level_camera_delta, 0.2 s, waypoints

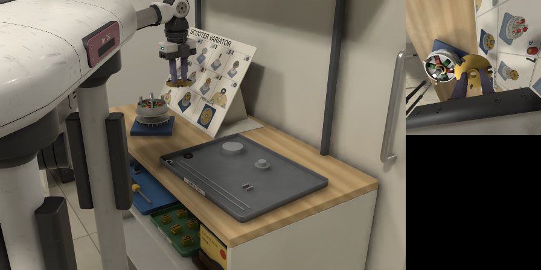R -81 404 1383, 1 100 1, 81 -1 59, 27. Base. Camera 558, 0 40 92, 100 1 0

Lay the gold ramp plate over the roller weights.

R461499476500500500490 B500500500
